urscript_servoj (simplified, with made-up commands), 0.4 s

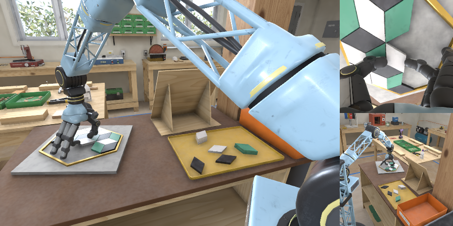R joints 21 53 8 78 -7 50 -100, 827 -224 910, 0 1 -100, 3 100 1, 38, tips 0 -33 158, 30 111 167, 0 29 160, -30 112 168. Torso joints 544. Base. Camera 197 210 1329, 41 -82 -39, -89 -45 1
servoj([0.3698, 0.9199, 0.1352, 1.3642, -0.1281, 0.8685, -1.7472])
rq_move(191)
set_thumb([0.000, -0.033, 0.158])
set_index([0.030, 0.111, 0.167])
set_middle([0.000, 0.029, 0.160])
set_ring([-0.030, 0.112, 0.168])
set_torso([0.544])
set_base([0.000, 0.000, 0.0000])

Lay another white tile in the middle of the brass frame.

servoj([0.3707, 0.9152, 0.1357, 1.3662, -0.1280, 0.8712, -1.7477])
rq_move(179)
set_thumb([0.000, -0.036, 0.158])
set_index([0.030, 0.118, 0.163])
set_middle([0.000, 0.033, 0.160])
set_ring([-0.030, 0.119, 0.162])
